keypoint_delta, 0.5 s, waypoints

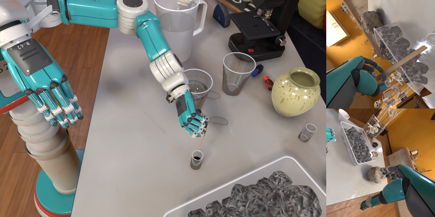R -139 273 237, 0 100 0, 71 0 -70, 63, tips 10 -8 81, 14 69 82, 3 70 83, -8 70 80, -19 69 68. L 100 463 323, 84 45 -31, 35 1 94, 1, tips 11 -23 72, 12 -39 72, 4 -29 44, -7 -27 39, -14 -27 35. Camera 638, 1 77 64, 100 -1 0

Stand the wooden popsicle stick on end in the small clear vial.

R500500500500500500500500500 L503516501497498493500498502t501496498i501504498m500499499r500500500l500500500
